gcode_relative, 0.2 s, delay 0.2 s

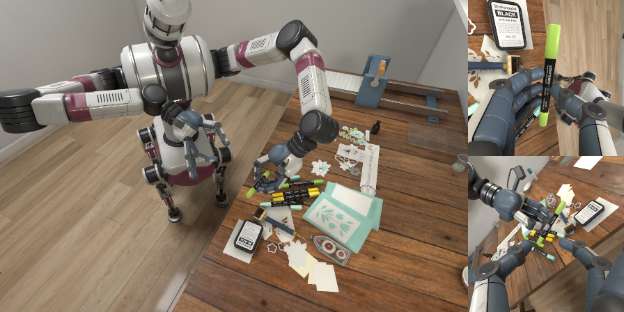R 641 55 210, 68 59 -44, 30 -77 -56, 37, tips 0 -29 145, 23 103 129, 0 26 147, -23 103 129. L 730 154 124, -15 -55 -82, -75 -48 45, 6, tips 0 14 144, 23 -10 147, 0 -10 147, -23 -11 147. Camera 1162 -71 714, -67 22 -71, 34 94 -3

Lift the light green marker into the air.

T1 G91 G1 X6.8 Y15.4 Z-3.5 A0.2 B3.4 C-3.6 S37.7
T2 G91 G1 X7.0 Y-2.7 Z10.4 A-3.8 B3.9 C7.8 S0.0
